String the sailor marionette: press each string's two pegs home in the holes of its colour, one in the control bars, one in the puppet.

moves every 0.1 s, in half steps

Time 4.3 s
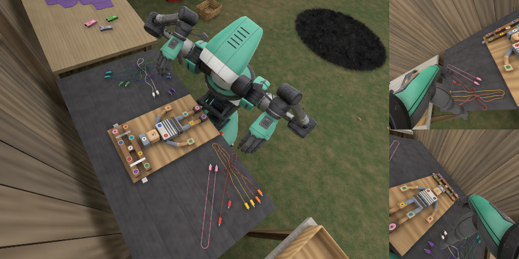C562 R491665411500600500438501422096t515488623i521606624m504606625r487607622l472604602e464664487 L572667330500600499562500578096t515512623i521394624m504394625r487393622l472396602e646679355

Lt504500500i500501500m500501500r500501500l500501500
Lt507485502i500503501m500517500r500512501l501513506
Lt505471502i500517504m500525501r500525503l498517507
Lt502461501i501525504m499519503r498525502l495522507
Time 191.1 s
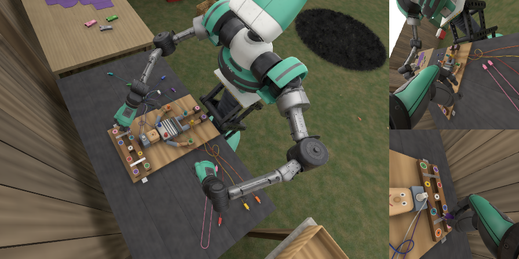C562 R438712360471595509466499406001t521537625i521560626m505544616r491533567l480534560e479669458 L525690296474597503489500401009t521470624i521437625m505456616r491467567l480466560e608638302

R457542613489550469500 L465560513501534513500
R456548610485550471500 L465560513503534514500e447518504
R459552609484550473500 L465560513503534514500e442518505
R460552608480548475500 L465560510503534514500
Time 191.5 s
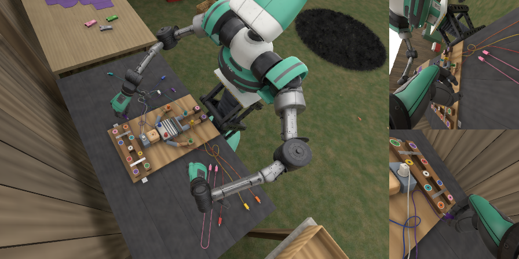C562 R431722382493600505436500423001t521537625i521560626m505544616r491533567l480534560e481673475 L518702299467594512465500406009t521470624i521437625m505456616r491467567l480466560e597642303

R466548595483542479500 L466562511504534512500
R470538578485534483500e515502558 L465560510507532512500
R480528556491522489500e509496542 L469554511505526511500
R485522541493514496500 L475546510503518507500
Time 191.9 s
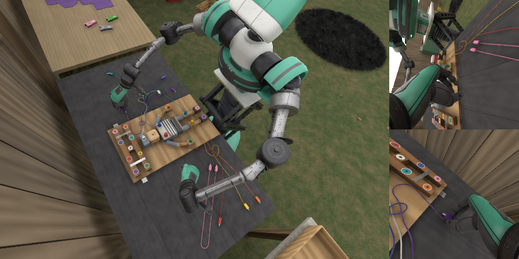C562 R426729397504600496421500439001t521537625i521560626m505544616r491533567l480534560e484674487 L511714301464590523447500415009t521470624i521437625m505456616r491467567l480466560e584648306

R495522518498506499500 L481532507499510504500
R497522508 L487524506
R503520499 L492512502
R502514501 L497504501500500500500
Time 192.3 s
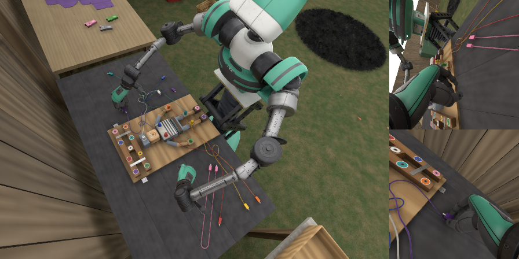C562 R425733398504600495420500440001t521537625i521560626m505544616r491533567l480534560e485675488 L508718302464590524444500417009t521470624i521437625m505456616r491467567l480466560e579651308

R500508500
hold
hold
hold
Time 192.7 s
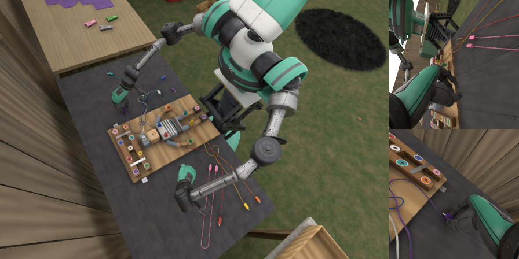C562 R425734398504600496420500440001t521537625i521560626m505544616r491533567l480534560e485675488 L508718302464590524444500417009t521470624i521437625m505456616r491467567l480466560e579651308

Rt505494499i500502500
Rt508495498i500504500
Rt509496498i500504500
Rt502494500i500502500
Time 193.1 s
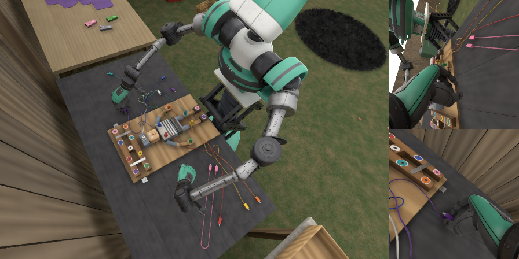C562 R425734398504600496420500440007t529532623i521564626m505544616r491533567l480534560e485675488 L508718302464590524444500417009t521470624i521437625m505456616r491467567l480466560e579651308

Rt495497501i500499500
Rt493499502
Rt495501501
Ri500500499
Rt499501500
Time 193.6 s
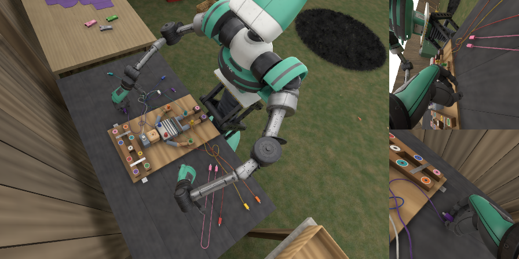C562 R425734398503600496420500440009t522530625i521563626m505544616r491533567l480534560e485675488 L508718302464590524444500417009t521470624i521437625m505456616r491467567l480466560e579651308

hold
hold
R497480501498500499500
R494462501493502496500
R491456506480506487500
